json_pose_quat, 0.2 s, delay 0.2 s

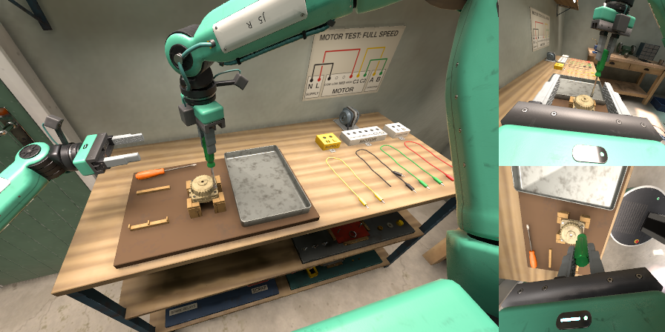R 551 -28 277, 1 0 -100, -94 -35 -1, 21. L 618 152 258, 0 -100 2, -100 0 0, 75. Base. Camera 136 -20 582, 71 -19 -68, -26 -97 0
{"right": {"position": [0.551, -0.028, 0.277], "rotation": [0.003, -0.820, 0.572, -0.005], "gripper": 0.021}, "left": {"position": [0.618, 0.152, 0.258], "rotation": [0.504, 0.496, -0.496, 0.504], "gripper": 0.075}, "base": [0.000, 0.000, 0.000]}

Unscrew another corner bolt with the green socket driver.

{"right": {"position": [0.549, -0.027, 0.265], "rotation": [0.005, -0.729, 0.684, -0.003], "gripper": 0.000}, "left": {"position": [0.618, 0.152, 0.259]}}
